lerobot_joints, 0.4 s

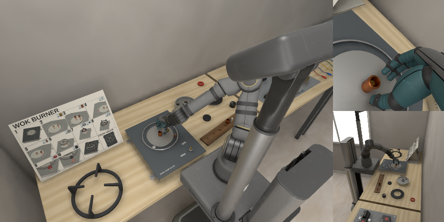R joints 58 43 85 138 74 -45 -77, 420 122 84, 1 9 -100, 100 -2 1, 36, tips 13 15 105, 20 64 106, 6 63 105. Torso joints 578. Base. Camera -193 494 938, 59 -39 -71, -55 -83 -1
{"j1.pos": 58.1, "j2.pos": 43.0, "j3.pos": 84.6, "j4.pos": 138.4, "j5.pos": 73.8, "j6.pos": -45.4, "j7.pos": -77.2, "grip.pos": 45, "thumb_x.pos": 13.2, "thumb_y.pos": 14.9, "thumb_z.pos": 105.0, "index_x.pos": 20.0, "index_y.pos": 63.9, "index_z.pos": 105.7, "middle_x.pos": 5.8, "middle_y.pos": 63.3, "middle_z.pos": 105.5, "t1.pos": 577.9, "forward.pos": 0.0, "left.pos": 0.0, "turn_left.pos": 0.0}

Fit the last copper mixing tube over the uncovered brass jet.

{"j1.pos": 79.7, "j2.pos": 43.0, "j3.pos": 88.5, "j4.pos": 140.5, "j5.pos": 76.4, "j6.pos": -41.1, "j7.pos": -87.7, "grip.pos": 46, "thumb_x.pos": 13.3, "thumb_y.pos": 14.0, "thumb_z.pos": 105.0, "index_x.pos": 19.9, "index_y.pos": 63.7, "index_z.pos": 105.5, "middle_x.pos": 5.8, "middle_y.pos": 63.6, "middle_z.pos": 105.5, "t1.pos": 577.5, "forward.pos": 0.0, "left.pos": -0.1, "turn_left.pos": 0.0}
